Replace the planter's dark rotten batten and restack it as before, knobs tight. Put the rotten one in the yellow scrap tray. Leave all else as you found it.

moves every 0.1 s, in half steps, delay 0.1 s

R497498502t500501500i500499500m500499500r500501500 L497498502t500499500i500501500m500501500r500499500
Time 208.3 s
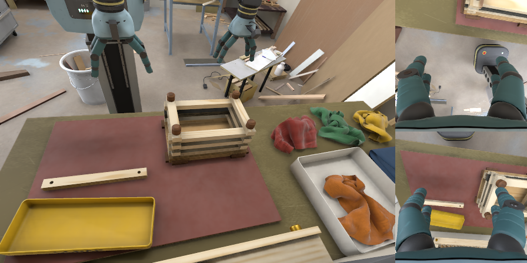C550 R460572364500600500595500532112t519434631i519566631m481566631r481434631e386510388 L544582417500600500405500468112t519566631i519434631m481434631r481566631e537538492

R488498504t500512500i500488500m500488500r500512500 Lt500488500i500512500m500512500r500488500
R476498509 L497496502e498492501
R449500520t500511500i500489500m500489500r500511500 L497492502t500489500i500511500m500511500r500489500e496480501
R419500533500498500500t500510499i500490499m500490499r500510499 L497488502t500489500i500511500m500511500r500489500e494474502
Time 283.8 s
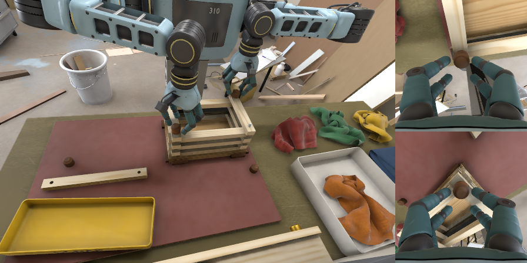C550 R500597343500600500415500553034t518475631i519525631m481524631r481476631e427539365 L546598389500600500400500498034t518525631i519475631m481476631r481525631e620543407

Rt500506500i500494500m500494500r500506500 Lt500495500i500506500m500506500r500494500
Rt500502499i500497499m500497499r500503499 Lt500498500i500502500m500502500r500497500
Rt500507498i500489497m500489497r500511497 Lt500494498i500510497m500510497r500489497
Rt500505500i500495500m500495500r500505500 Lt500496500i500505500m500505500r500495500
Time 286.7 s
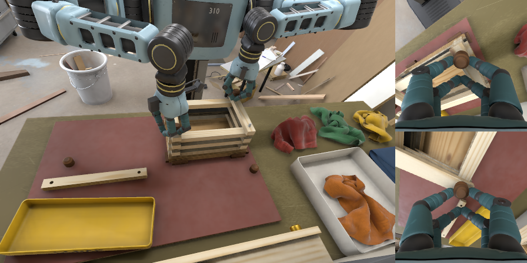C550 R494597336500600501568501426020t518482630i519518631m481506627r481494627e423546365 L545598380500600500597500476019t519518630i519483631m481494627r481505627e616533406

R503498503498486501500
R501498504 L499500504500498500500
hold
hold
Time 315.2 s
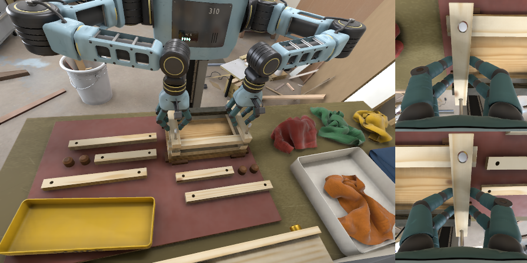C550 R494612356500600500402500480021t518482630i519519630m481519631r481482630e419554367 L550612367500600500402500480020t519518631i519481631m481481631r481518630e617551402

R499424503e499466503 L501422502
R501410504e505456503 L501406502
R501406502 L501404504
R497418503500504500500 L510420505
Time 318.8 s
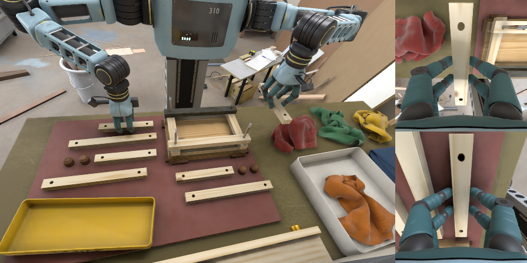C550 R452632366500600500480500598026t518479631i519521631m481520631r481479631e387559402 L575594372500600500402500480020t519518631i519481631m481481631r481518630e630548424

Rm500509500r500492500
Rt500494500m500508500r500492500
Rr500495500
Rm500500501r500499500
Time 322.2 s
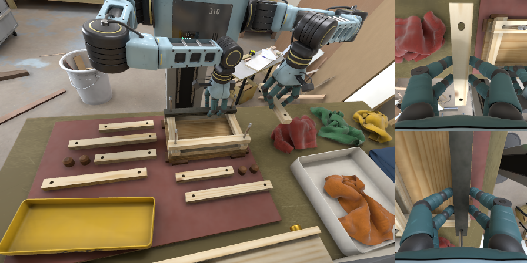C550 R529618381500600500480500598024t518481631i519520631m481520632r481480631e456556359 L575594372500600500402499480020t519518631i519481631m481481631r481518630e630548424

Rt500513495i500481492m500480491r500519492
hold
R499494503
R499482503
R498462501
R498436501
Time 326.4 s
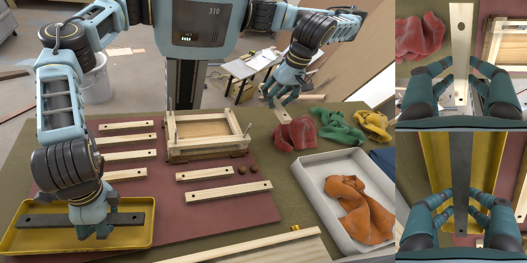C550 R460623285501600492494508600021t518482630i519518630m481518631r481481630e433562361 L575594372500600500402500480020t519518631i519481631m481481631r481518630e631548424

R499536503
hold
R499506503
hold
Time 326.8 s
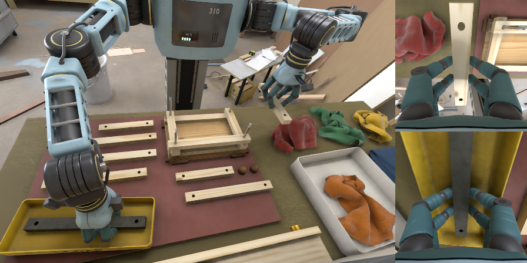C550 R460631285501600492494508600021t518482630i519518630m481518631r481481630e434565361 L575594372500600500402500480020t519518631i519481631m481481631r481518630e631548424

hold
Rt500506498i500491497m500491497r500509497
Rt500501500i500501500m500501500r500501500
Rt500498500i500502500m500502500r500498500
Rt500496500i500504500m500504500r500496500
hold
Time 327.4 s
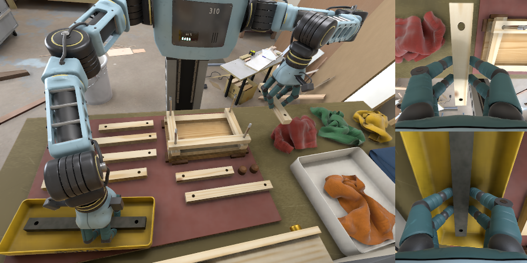C550 R460631285501600492494508600024t518480631i519520630m481520631r481480631e434565361 L575594372500600500402500480020t519518631i519481631m481481631r481518630e631548424

Rm500503500
Rt500499500i500502500m500503500
Ri500502500
Rm500503501
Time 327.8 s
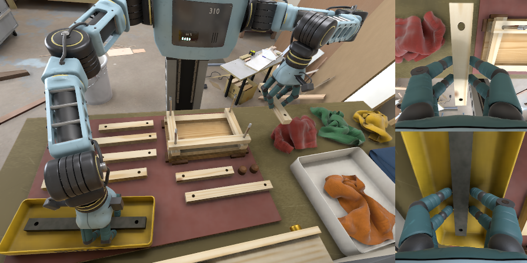C550 R460631285500600492494508600029t518477630i519522630m481522630r481477631e434565361 L575594372500600500402500480020t519518631i519481631m481481631r481518630e631548424

Ri500502501
R501492502
R501480502i500501500
R494456508t500499500m500502500
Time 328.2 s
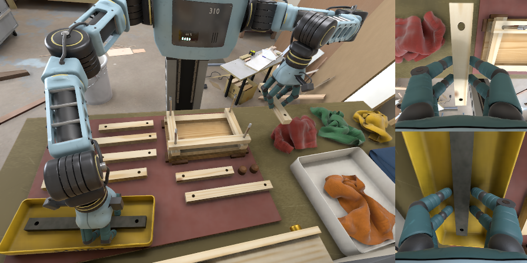C550 R460630285500600492494508600031t518477631i519524631m481524631r481477631e434565361 L575594372500600500402500480020t519518631i519481631m481481631r481518630e631548424

R483430518500498500500m500501500r500499500
R465422539503494501500t500498500i500501500
R443430562504492501500i500501501
R424454581509488501500
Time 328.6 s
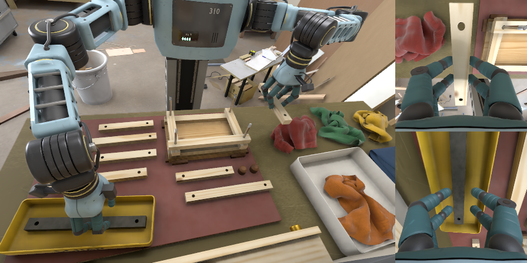C550 R456619289500600492492508599033t518476631i519524630m481525631r481476631e428560363 L575594372500600500402499480020t519518631i519481631m481481631r481518630e631548424

R407482595511486501500
R406512597511486501500
R412538591509488501500r500499501
R434550573508490499500
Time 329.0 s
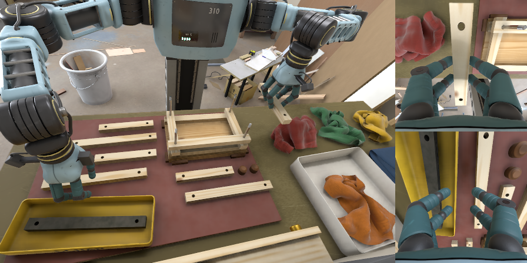C550 R441617304500600496485503599034t518475631i519525631m481525631r481476631e408558373 L575594372500600500402500480020t519518631i519481631m481481631r481518630e631548424

R455546549506492500500
R475532527
hold
hold
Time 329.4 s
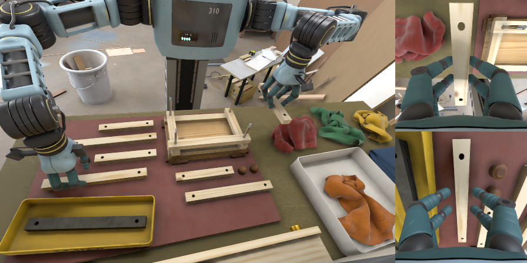C550 R433624312500600499480501598034t518475631i519525631m481525631r481475631e400560381 L575594372500600500402500480020t519518631i519481631m481481631r481518630e630548424

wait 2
R501504502m500501500
R501512502
R501526504
R501534504
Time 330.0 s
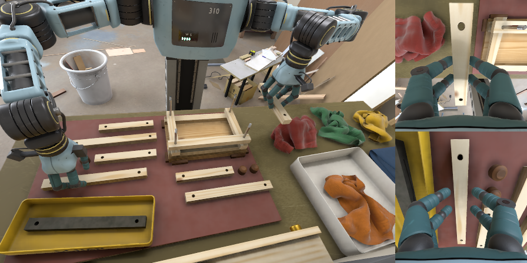C550 R433626313500600500480500598034t518475631i519525631m481525631r481475631e400561381 L575594372500600500402500480020t519518631i519481631m481481631r481518630e630548424

R499532503
R499524503
R501512502
hold
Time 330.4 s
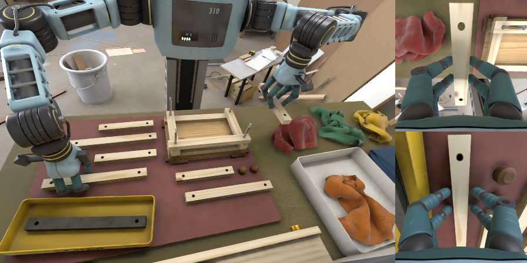C550 R433631313500600500480500598034t518475631i519525631m481525631r481475631e400562381 L575594372500600500402500480020t519518631i519481631m481481631r481518630e630548424

R501500502
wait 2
Rt500511501i500489500m500489500r500511500
Rt500502500i500494499m500495499r500506499
Rt500508498i500486496m500487497r500514496
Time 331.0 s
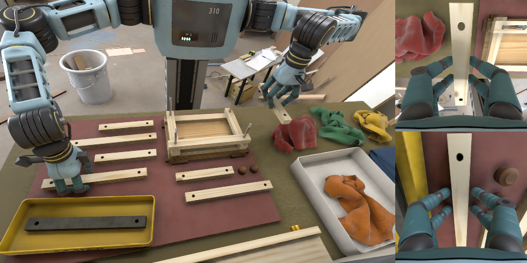C550 R433632313500600500480500598031t518477631i519524631m481524631r481476632e400563381 L575594372500600500402500480020t519518631i519481631m481481631r481518630e630548424

Rt500512495i500479492m500480493r500521492
Rt500515495i500479492m500479492r500522491
hold
R501490502
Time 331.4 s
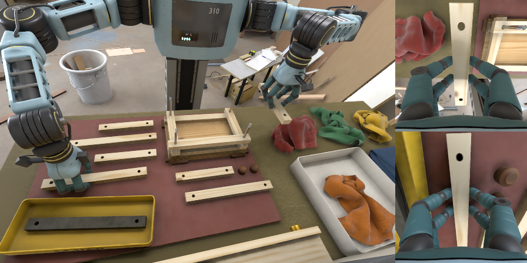C550 R433632313500600500480500598021t518481630i519518630m481518630r481482631e400563381 L575594372500600500402500480020t519518631i519481631m481481631r481518630e630548424

R501478502t500512496
R501456502
R501432502
R504414505e496472501
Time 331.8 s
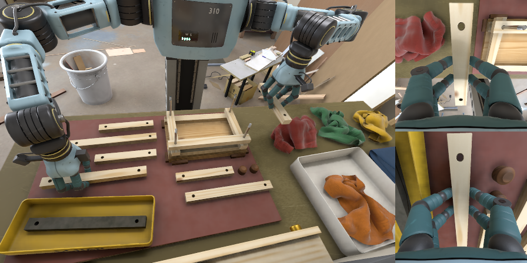C550 R433629313500600500480500598021t518481630i519518631m481519630r481482631e400562381 L575594372500600500402500480020t519518631i519481631m481481631r481518630e630548424

R507404508e496468501
R519400519
R539400535
R563400557
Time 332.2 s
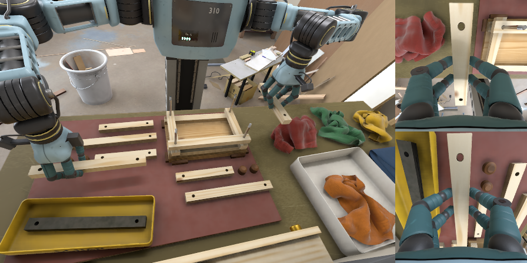C550 R434613314500600499480501598021t518481630i519518631m481519630r481482631e399557382 L575594372500600500402500480020t519518631i519481631m481481631r481518630e630548424

R585400577
R600406589
R606420595
R609444596
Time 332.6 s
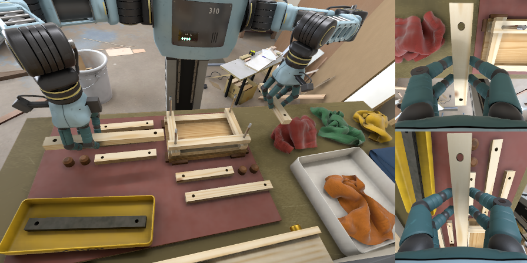C550 R448595325500600499480501598021t518481630i519518631m481519630r481482631e398552383 L575594372500600500402500480020t519518631i519481631m481481631r481518630e630548424

R609468596e527480474
R610486596 Li500522490r500480492
R609496596
R609498596
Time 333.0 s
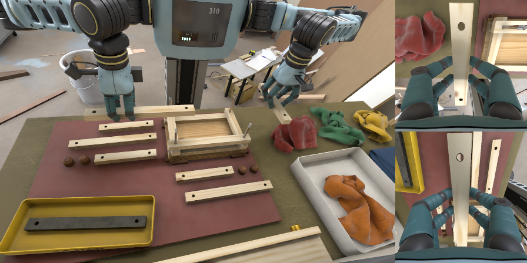C550 R467588342499600499481501598021t518481630i519518631m481519630r481482631e402549379 L575594372500600500402500480020t519518631i519481631m481481631r481518630e630548424

R609500596
R609500598
R611502598
R605512593e591484452
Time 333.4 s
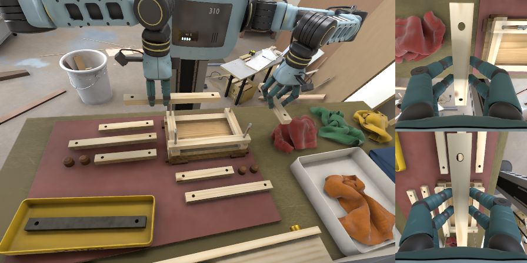C550 R486588358499600499480501598021t518481630i519518631m481519630r481482631e412547371 L575594372500600500402500480020t519518631i519482631m481481631r481518630e630548424

R597526587e592488458
R579536572
R557536555
R534528533
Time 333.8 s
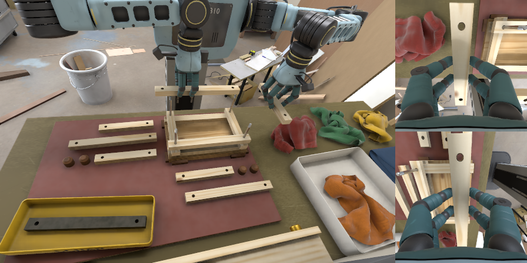C550 R503591373499600499480501598021t518481630i519518631m481519630r481482631e428544364 L575594372500600500402500480020t519518631i519482631m481481631r481518630e630548424

hold
hold
R499500504
hold
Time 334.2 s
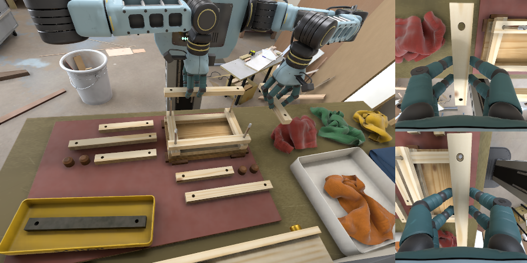C550 R507595377500600500480500598021t518481630i519518631m481518630r481482631e433545362 L575594372500600500402500480020t519518631i519482631m481481631r481518630e630548424

hold
R498500501
R498502501
R496506501
R496510501
R498512501
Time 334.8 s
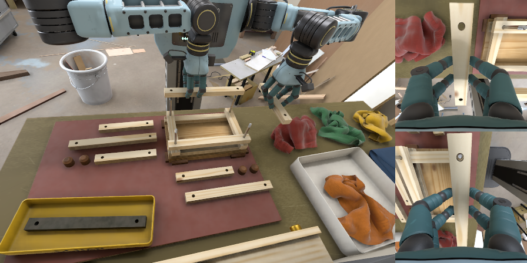C550 R507596377500600500480500598021t518481630i519518631m481518630r481482631e433545362 L575594372500600500402500480020t519518631i519482631m481481631r481518630e630548424

R498512501
R499512503
R499512503500502500500
R499512503
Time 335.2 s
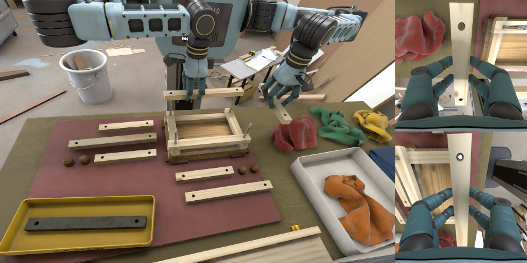C550 R507598377500600500480500598021t518481630i519518631m481518630r481482631e432547362 L575594372500600500402500480020t519518631i519482631m481481631r481518630e630548424

R499514503
R499514503
R499516503
R498516501
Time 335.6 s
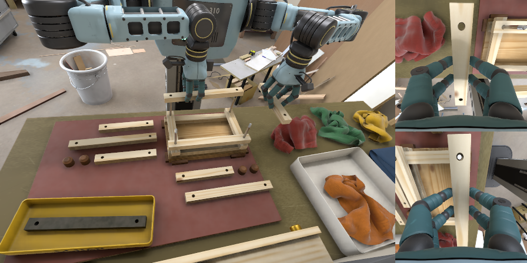C550 R507599377501600500481500598021t518481630i519518631m481518630r481482630e432547362 L575594372500600500402500480020t519518631i519482631m481481631r481518630e630548424

R500498500500500500500
R498498501501500502500
hold
R499500503
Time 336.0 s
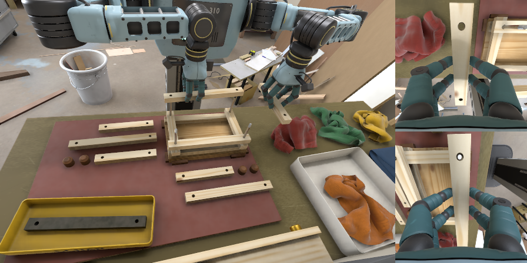C550 R507599377501600500481500598021t518481630i519518631m481519630r481482630e432548362 L575594372500600500402500480020t519518631i519482631m481481631r481518630e630548424

hold
hold
hold
R497500503
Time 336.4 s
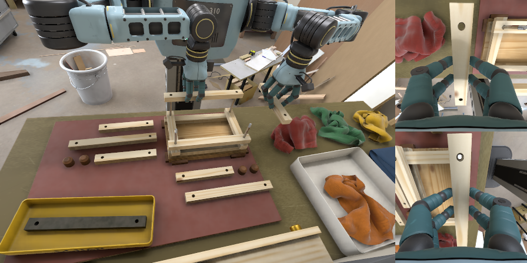C550 R507600377500600500481500598021t518481630i519518631m481519630r481482630e432547362 L575594372500600500402500480020t519518631i519482631m481481631r481518630e630548424

R495500504
R493500504500498500500
R492500507
R496502508
R503502508500498500500
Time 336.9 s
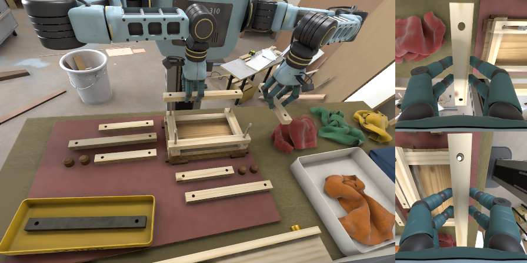C550 R507600377500600500481500598021t518481630i519518631m481518630r481481631e432547362 L575594372500600500402500480020t519518631i519482631m481481631r481518630e630548424

R503502503500500500500
R504500499500502500500
R499500496
R492500496500502500500
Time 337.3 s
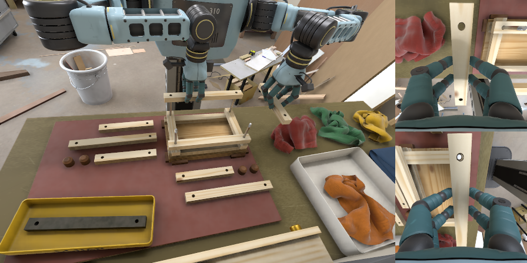C550 R507600377500600500481500598021t518481630i519518631m481518630r481481631e433548362 L575594372500600500402500480020t519518631i519482631m481481631r481518630e631548424

R489502499500500500500
R492502507500498500500
R497502510500496500500
R501502510
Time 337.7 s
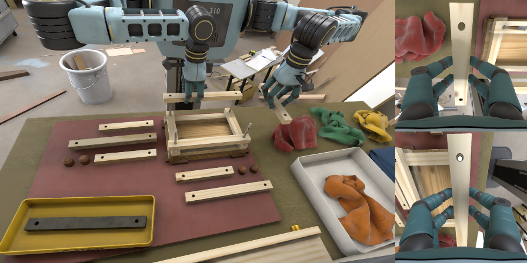C550 R507600377500600500481500598021t518481630i519518631m481518630r481481631e432548362 L575594372499600500402499480020t519518631i519482631m481481631r481518630e630548424

R504502505
R504502501500502500500
R501502497500504500500
R497504497r500522491
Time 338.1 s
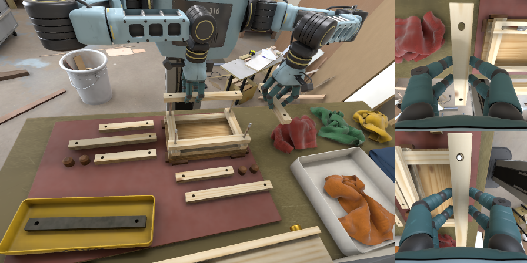C550 R507601377500600500481500598021t519481630i519518631m481518630r481481631e433548362 L575594372500600500402500480020t519518631i519482631m481481631r481518630e630548424

R493504498
R494504502499498498500
R497502505
hold
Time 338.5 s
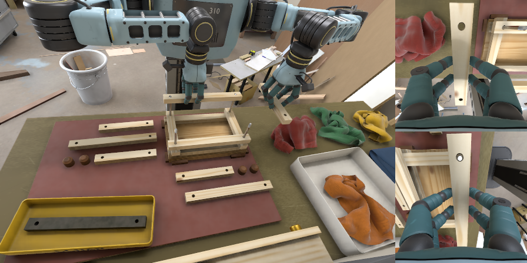C550 R507601377500600500482500598021t518481630i519518631m481518631r481482631e432548362 L575594372500600500402499480020t519518631i519482631m481481631r481518630e630548424

hold
hold
R499514503
R499528503
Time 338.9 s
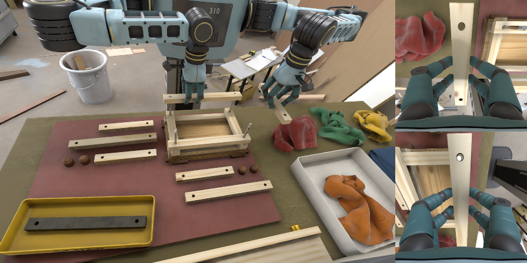C550 R507602377500600500481500598021t518481630i519518631m481518631r481482631e432548362 L575594372500600500402500480020t519518631i519482631m481481631r481518630e630548424

R499540503
R499542503
R499540503
R497540503
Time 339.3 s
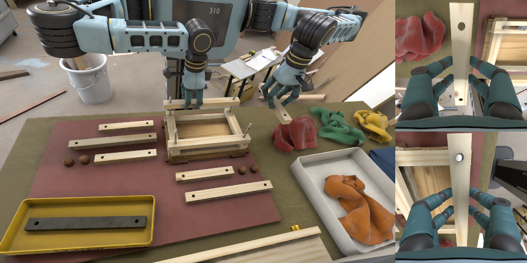C550 R507609377500600500481500598021t518481630i519518631m481518631r481482631e432551362 L575594372500600500402500480020t519518631i519482631m481481631r481518630e630548424

R497540503
R497540503
R499532503
R499520503
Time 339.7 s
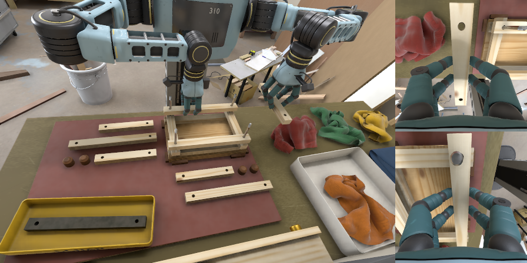C550 R507616377500600500481500598021t518481630i519518631m481518631r481481631e432555361 L575594372500600500402500480020t519518631i519482631m481481631r481518630e630548424

R499510503
hold
hold
hold
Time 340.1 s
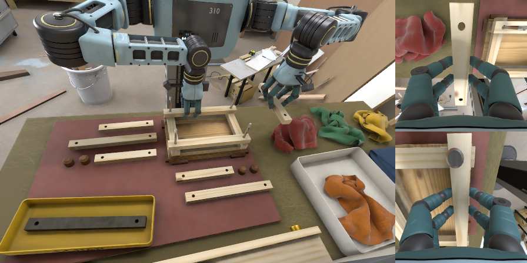C550 R507618377500600500481500598021t518481630i519518631m481518631r481482631e432556361 L575594372500600500402500480020t519518631i519482631m481481631r481518630e631548424

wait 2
Rt500506498i500490497m500490497r500512496
Rt500501500i500501500m500501500r500501500
Rt500498500i500502500m500502500r500498500
Rt500496500i500504500m500504500r500496500
Rt500492500i500508500m500507500r500492500
Rt500492500i500508500m500507500r500492500
Rt500496500i500506500r500495500
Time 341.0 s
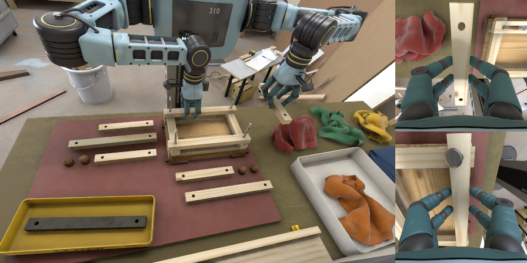C550 R507618377500600500481500598033t518475631i519524631m481524631r481476631e432556361 L575594372500600500402500480020t519518631i519482631m481481631r481518630e630548424

hold
R498498501
hold
R496492501
R494480502
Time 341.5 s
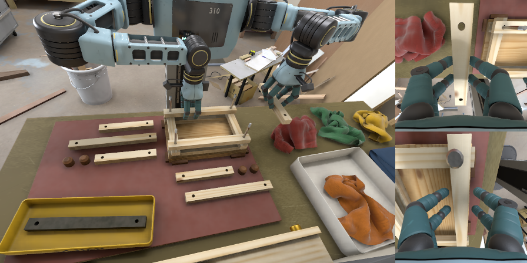C550 R507618377500600500481500598040t518472631i519528631m481528631r481472631e432556361 L575594372500600500402500480020t519518631i519482631m481481631r481518630e630548424

R480466498
R460452494
R430454488
R401468483
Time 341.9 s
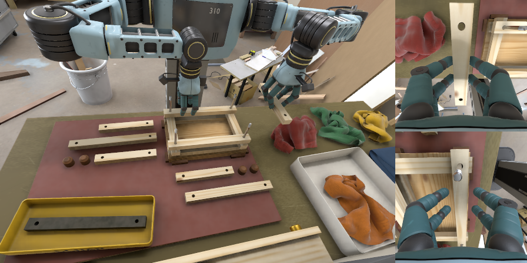C550 R503612376500600500481500598040t518472631i519528631m481528631r481472631e429554362 L575594372499600500402499480020t519518631i519482631m481481631r481518630e630548424

R378486478
R366500478e368502591
R363514475
R362534473
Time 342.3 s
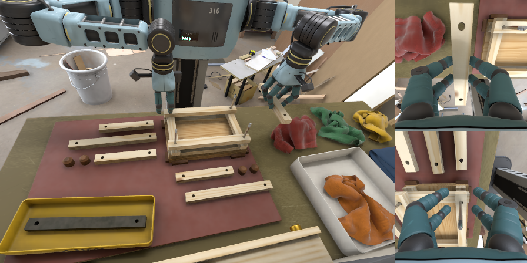C550 R482609372501600500481500598040t518472631i519528631m481528631r481472631e408553374 L575594372499600500402499480020t519518631i519482631m481481631r481518630e631548424

R368554473
R377568480499498504500
R399566488
R426552493
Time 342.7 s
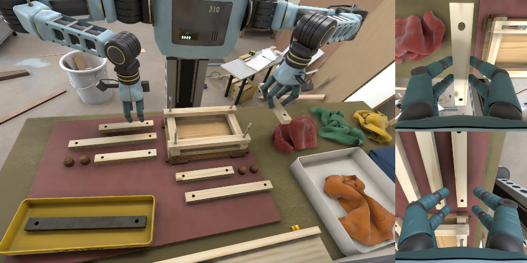C550 R459619367501600500480500598040t518472631i519528631m481528631r481472631e390556395 L575594372500600500402499480020t519518631i519482631m481481631r481518630e631547424

R454534496
hold
hold
hold
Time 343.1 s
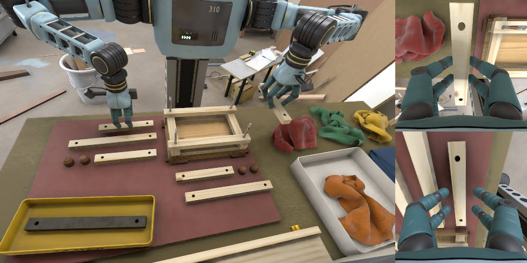C550 R452624366500600500480500598040t518472631i519528631m481528631r481472631e386557404 L575594372500600500402500480020t519518631i519482631m481481631r481518630e631547424

R499500503500500500500
hold
hold
R501498502
R503502501t500501500i500497499m500497499r500504499
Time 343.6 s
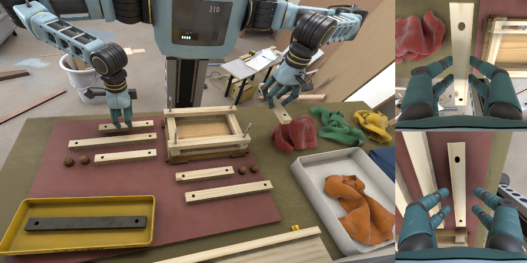C550 R451624366500600500480500598040t518472631i519528631m481528631r481472631e386557404 L575594372500600500402500480020t519518631i519482631m481481631r481518630e631547424

R506508498500496500500t500506499i500490498m500490498r500511498
R506520498500494500500t500502500i500496499m500496499r500504499
R504530499t500507499i500489498m500489498r500511498
R502534499t500498501i500503501m500504501r500496501
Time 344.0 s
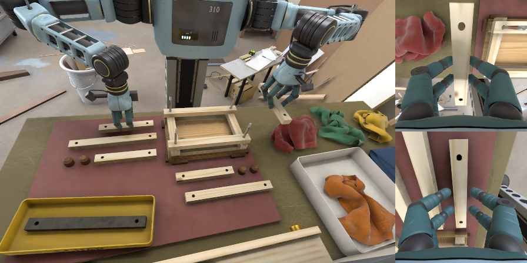C550 R452627366500600500478500598031t518476630i519522630m481522630r481479630e386557403 L575594372500600500402500480020t519518631i519482631m481481631r481518630e631547424

R501528502t500498501
R501518502r500493502
R499510503i500504501r500496501
Rr500498500
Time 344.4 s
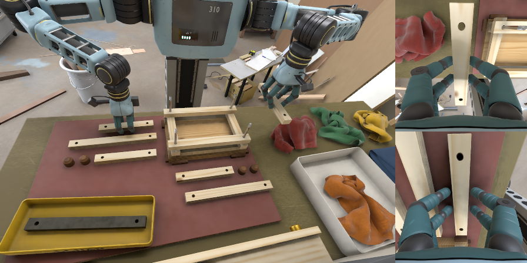C550 R452631366500600500478500597034t518475631i519524631m481525631r481476631e387559401 L575594372500600500402500480020t519518631i519482631m481481631r481518630e631547424

Ri500501500
R501498502
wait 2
Rt500506500i500494500m500495500r500506500
Rt500503500i500498500m500499500r500502500
Rt500506498i500491498m500491498r500509498
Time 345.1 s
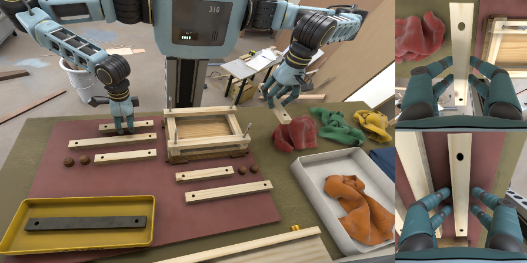C550 R452632366500600500478500597034t518475631i519525631m481525631r481475631e387559401 L575594372500600500402500480020t519518631i519482631m481481631r481518630e631547424

Rt500505500i500495500m500496500r500505500
hold
Rt500501500i500499500r500501500
Rt500505498i500490497m500490497r500509497
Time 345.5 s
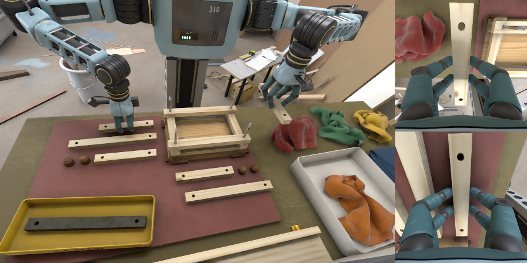C550 R452631366500600500478500597024t518481631i519520631m481521631r481480631e387559401 L575594372500600500402500480020t519518631i519482631m481481631r481518630e631547424

Rt500510495i500482492m500482493r500517493
Rt500512495i500479491m500480492r500520492
Ri500481492m500482493r500519492
R501496502 L499498503
R501486502 L487498500
R501468502 L473498496
